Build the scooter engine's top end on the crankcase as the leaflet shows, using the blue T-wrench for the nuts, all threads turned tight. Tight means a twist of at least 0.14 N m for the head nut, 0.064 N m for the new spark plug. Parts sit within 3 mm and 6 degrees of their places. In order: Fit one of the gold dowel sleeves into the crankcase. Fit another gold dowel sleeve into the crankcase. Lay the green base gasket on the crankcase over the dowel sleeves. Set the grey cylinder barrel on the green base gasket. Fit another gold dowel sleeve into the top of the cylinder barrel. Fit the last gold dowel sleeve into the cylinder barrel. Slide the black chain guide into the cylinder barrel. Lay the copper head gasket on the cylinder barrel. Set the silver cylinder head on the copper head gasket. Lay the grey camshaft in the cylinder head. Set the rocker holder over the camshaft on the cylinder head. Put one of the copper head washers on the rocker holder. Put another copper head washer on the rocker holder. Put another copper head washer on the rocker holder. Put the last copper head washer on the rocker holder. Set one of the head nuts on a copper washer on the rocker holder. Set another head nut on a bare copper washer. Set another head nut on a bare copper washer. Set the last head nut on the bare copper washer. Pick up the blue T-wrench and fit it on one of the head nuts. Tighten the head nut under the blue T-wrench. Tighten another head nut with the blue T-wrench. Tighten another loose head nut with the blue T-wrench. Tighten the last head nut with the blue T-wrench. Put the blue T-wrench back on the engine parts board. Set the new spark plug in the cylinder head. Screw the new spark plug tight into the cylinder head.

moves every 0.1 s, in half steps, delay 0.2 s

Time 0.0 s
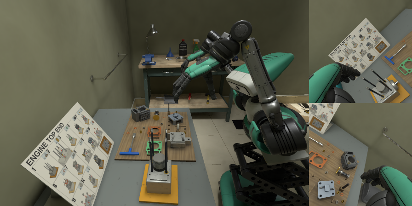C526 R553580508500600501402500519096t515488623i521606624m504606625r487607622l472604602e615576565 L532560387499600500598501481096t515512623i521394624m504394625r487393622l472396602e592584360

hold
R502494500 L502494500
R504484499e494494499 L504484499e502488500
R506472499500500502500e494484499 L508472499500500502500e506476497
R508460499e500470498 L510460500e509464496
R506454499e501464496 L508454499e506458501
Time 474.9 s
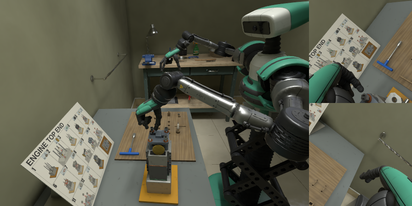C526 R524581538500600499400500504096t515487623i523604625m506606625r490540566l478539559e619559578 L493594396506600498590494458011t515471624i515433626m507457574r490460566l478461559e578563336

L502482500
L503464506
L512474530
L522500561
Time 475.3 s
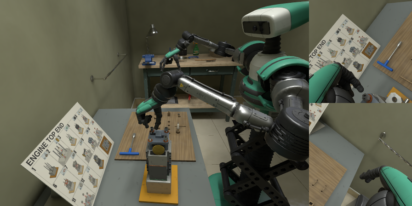C526 R524581538500600499400500504096t515487623i523604625m506606625r490540566l478539559e619559578 L494591396506600498590494458013t515473624i515434626m506457574r490460566l479461559e577562336

L530524582500502502500
L534538591
L534544593
L534544593500502502500
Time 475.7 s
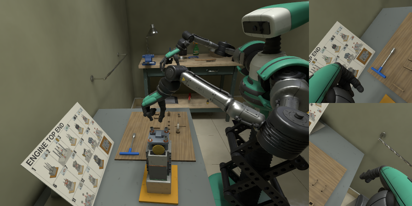C526 R524581538500600499400500504096t515487623i523604625m506606625r490540566l478539559e619559578 L499594412505600498590495457013t515473624i515434626m506457574r490460566l479461559e573564339

L536542595e461514532
L536544595
L534544593500502502500
L534544593
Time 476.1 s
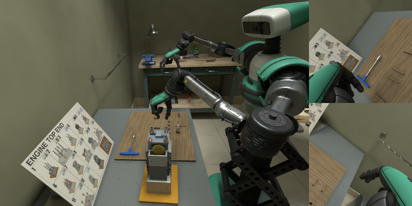C526 R524582538500600499400500504096t515487623i523604625m506606625r490540566l478539559e619560578 L507604433504600498590496456013t515473624i515434626m506457574r490460566l479461559e564568347

L536544593502504502500
L536544593
L536544593e460524571
L536544595500502502500
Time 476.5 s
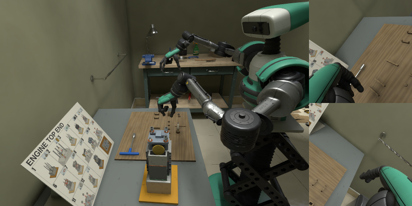C526 R524581538500600500400500504096t515487623i523604625m506606625r490540566l478539559e619560578 L514614453503600499589497454013t515473624i515434626m506457574r490460566l479461559e555575359

L534542593
L534544593500502502500
L534544593500502502500
L536544593500502502500e486524588
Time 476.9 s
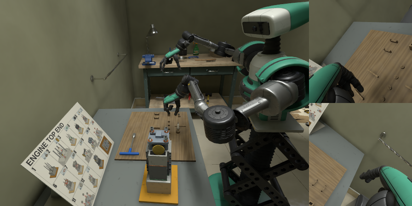C526 R524581538500600500400500504096t515487623i523604625m506606625r490540566l478539559e619560578 L521623474502600499588497453013t515473624i515434626m506457574r490460566l479461559e547581377

L534544593e492520589
L534542593500502502500
L536544593500502502500
L536544593502502502500
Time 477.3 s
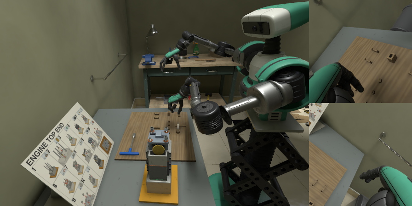C526 R524581538500600500400500504096t515487623i523604625m506606625r490540566l478539559e619559578 L529633495502600498588498452013t515473624i515434626m506457574r490460566l479461559e546586397

L534542591503502504500e518518586
L531540586e524514581
L523530567502502502500e523510565
L517522548
